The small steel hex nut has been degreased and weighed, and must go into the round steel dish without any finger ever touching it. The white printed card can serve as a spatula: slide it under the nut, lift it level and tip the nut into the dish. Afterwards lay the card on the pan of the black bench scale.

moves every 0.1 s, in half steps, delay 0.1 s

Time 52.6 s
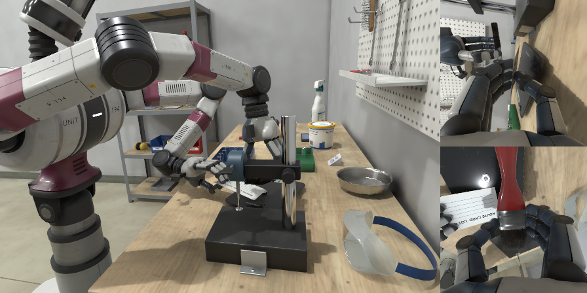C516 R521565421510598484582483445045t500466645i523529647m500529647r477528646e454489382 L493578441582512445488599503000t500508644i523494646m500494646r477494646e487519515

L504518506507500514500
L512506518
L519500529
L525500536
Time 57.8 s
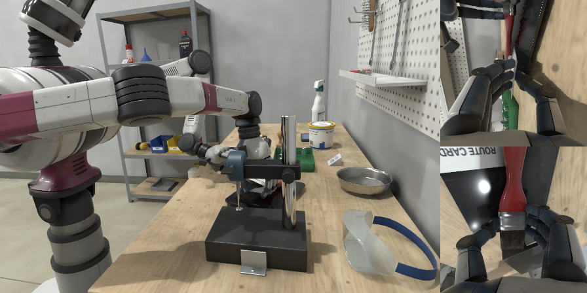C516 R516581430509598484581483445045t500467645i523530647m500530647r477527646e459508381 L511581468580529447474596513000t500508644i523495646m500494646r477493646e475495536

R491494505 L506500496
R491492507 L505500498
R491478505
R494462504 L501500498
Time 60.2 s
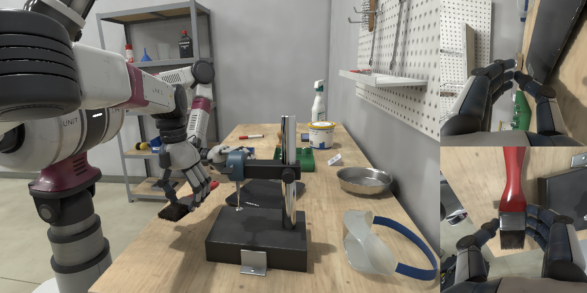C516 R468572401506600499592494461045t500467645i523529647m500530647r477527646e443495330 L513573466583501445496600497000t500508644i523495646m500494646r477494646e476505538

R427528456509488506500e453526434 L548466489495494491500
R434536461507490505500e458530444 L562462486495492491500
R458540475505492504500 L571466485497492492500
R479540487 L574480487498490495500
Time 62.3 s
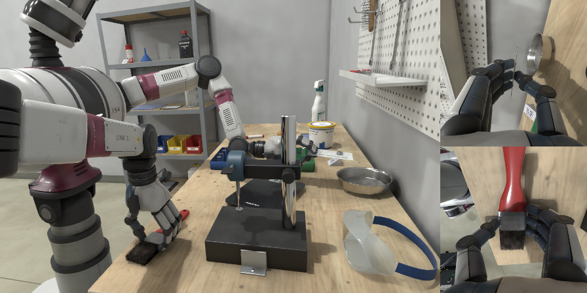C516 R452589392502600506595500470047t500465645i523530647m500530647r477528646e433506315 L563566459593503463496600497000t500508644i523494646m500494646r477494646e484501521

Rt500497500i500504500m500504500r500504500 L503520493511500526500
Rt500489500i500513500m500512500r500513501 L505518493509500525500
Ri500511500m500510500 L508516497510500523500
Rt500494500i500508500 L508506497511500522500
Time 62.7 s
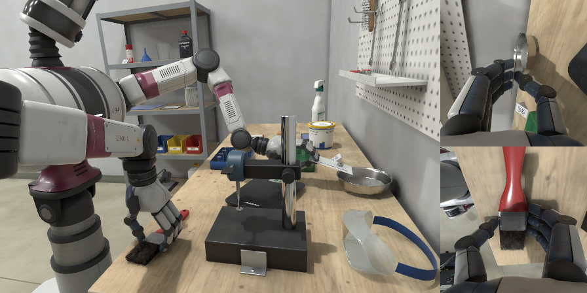C516 R451589392502600506595500470061t500459645i523538647m500538647r477536646e433507314 L564572457590525464475597505000t500508644i523494646m500494646r477494646e483494518

R500496500r500506500 L510494497508500518500
R500480500 L510490496508500518500
R500460500r500502500 L510490497508500518500
R500440500e486472492 L508486497506500517500
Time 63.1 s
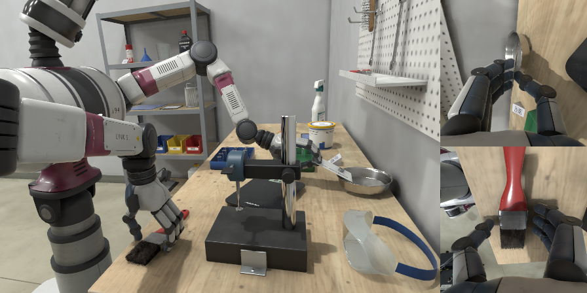C516 R451587392502600506595500470070t500455645i523543647m500543647r477543647e433505314 L565572457586537465464593510000t500508644i523494646m500494646r477494646e482488515

R500426500 L508488497506500517500
R500420500r500499500 L509488495507500516500
R500418500 L509488495507500516500
R500418500e478462496 L510488497508500518500
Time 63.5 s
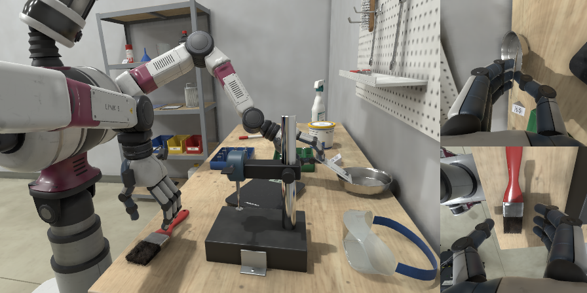C516 R451572392502600506595500470070t500455645i523543647m500543647r477544647e429497313 L567569456581549467453587514000t500508644i523494646m500494646r477494646e480481510

R500422500e482466497 L508490497507498516500
R500438500e487470501 L506492496504498510500
R500458500e492480503
R502480501
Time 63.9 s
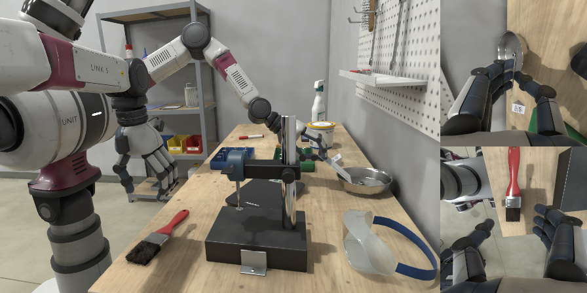C516 R451556392502600506595500470070t500455645i523543647m500543647r477543647e425489313 L569567455575559470444581518000t500508644i523494646m500494646r477494646e479475502

hold
hold
hold
R500500500 L484486509497502492500
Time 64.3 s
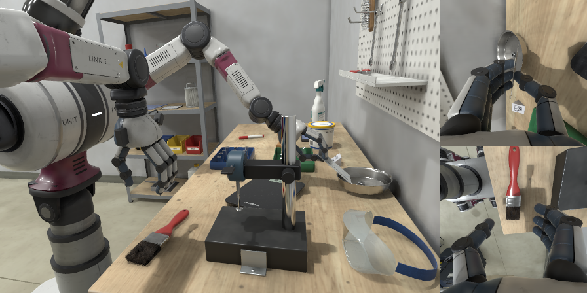C516 R451554392502600506595500470070t500455645i523543647m500543647r477543647e425488313 L569567455575559470443580518000t500508644i523494646m500494646r477494646e479475502

L464472514494506487500
L439468517492510482500
L419476513490514481500e472512607
L410494503490520483500e474528608
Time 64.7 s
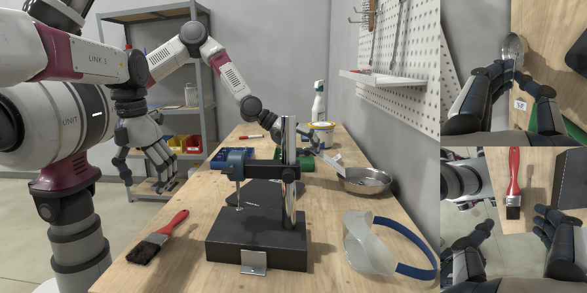C516 R451554392502600506595500470070t500455645i523543647m500543647r477543647e425488313 L559562458579550464453586517000t500508644i523494646m500494646r477494646e474474519

L408508498490522487500
L406516493492524488500
L404518492492524488500
L403522494491524490500
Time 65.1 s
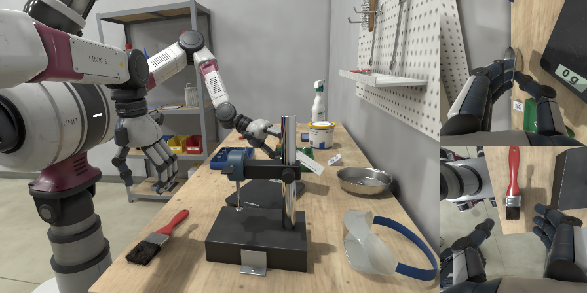C516 R451553392502600506595500470070t500455645i523543647m500543647r477543647e425488313 L539563457576540449464592518000t500508644i523494646m500494646r477494646e470482536

L403522494493524491500
L403522494493524491500
L408520493493524491500
L427516495494520493500e477550547
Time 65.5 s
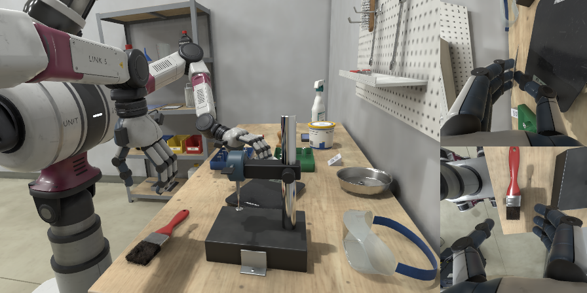C516 R451554392502600506595500470070t500455645i523543647m500543647r477543647e425488313 L521567455570532437473595518000t500508644i523494646m500494646r477494646e466490545

L449516499495514496500e482540534
L467524508497508497500
L474534516497504497500
L478538522497500497500
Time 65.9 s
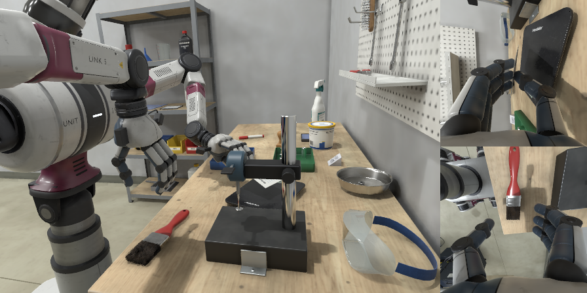C516 R451554392502600506595500470070t500455645i523543647m500543647r477543647e425488313 L509570455565527429479596517000t500508644i523494646m500494646r477494646e463498552

L480540522
L484540519501502503500
L488538515506502507500
L494526509
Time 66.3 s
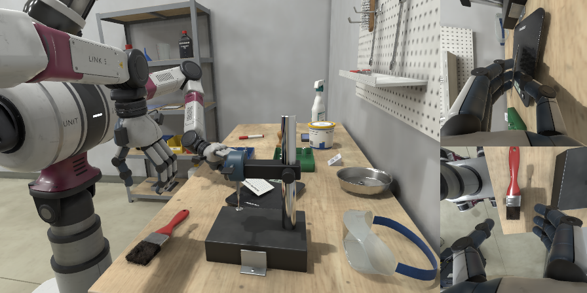C516 R451554392502600506595500470070t500455645i523543647m500543647r477543647e425488313 L505578459565526428480597516000t500508644i523494646m500494646r477494646e462505555

hold
hold
hold
L502492494513500505500t500489495i500505498m500508496r500507497
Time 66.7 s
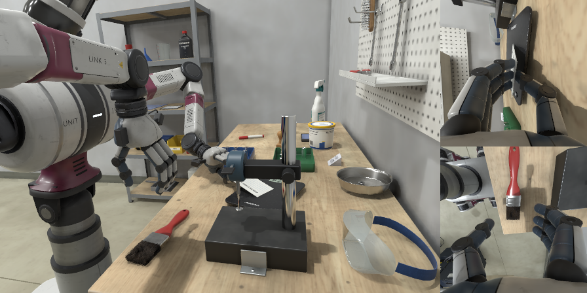C516 R451554392502600506595500470070t500455645i523543647m500543647r477543647e425488313 L504582460564529429478596519000t500508644i523495646m500494646r477494646e462506555

L504484489523500511500t500501500i500501500m500501500r500501500
L504492489528502517500t500501500i500498500m500499500r500498500
L505508493526502521500t500502500i500497500m500497500r500497500
L506518496525500523500t500502500i500496500m500496500r500496500
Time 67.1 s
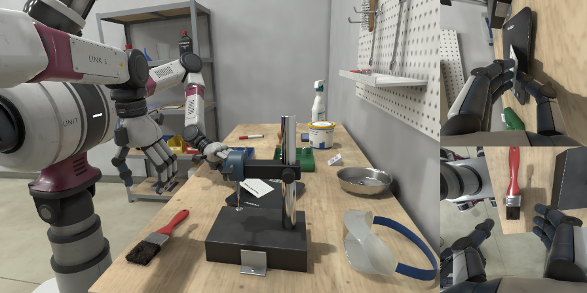C516 R451554392502600506595500470070t500455645i523543647m500543647r477543647e425488313 L504581459560545434470589533001t500511645i523493646m500493646r477493646e466491546

L506520496525498523500t500507499i500491500m500490500r500491500
L505520493522500520500t500509499i500491500m500490500
L502518494517500516500t500507500m500493500r500493500
L497512501512500509500
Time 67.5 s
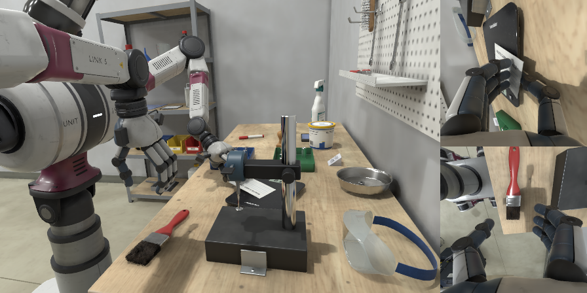C516 R451554392502600506595500470070t500455645i523543647m500543647r477543647e425488313 L505585458553562442458578546013t500516644i523486646m500485646r477486646e470482535

L495504507505500504500i500498501
L488500515
L481500520
L474500526502500501500
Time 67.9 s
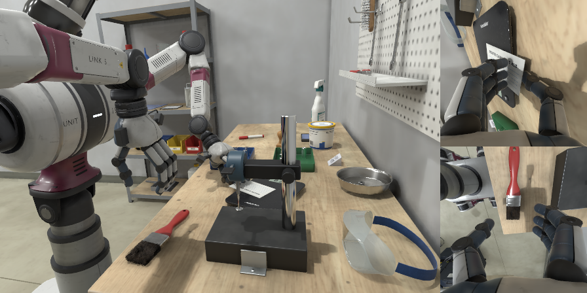C516 R451554392502600506595500470070t500455645i523543647m500543647r477543647e425488313 L503586460550567445455574550020t500520645i523482647m500482646r477482646e469479533

L474498528503500503500
L482482519507500505500
L496468505510500508500
L516464483510500508500
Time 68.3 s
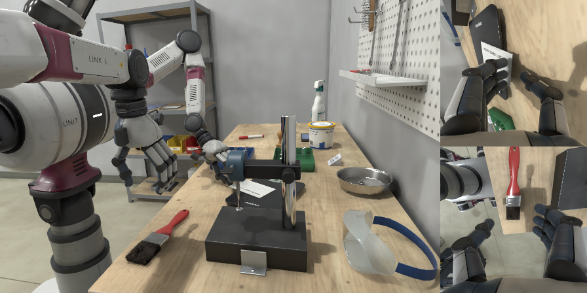C516 R451554392502600506595500470070t500455645i523543647m500543647r477543647e425488313 L499585465549569447453572551020t500520645i523482647m500482646r477482646e466475535

L534470464508500507500
L552486445508500507500
L561500434506500507500
L547512446
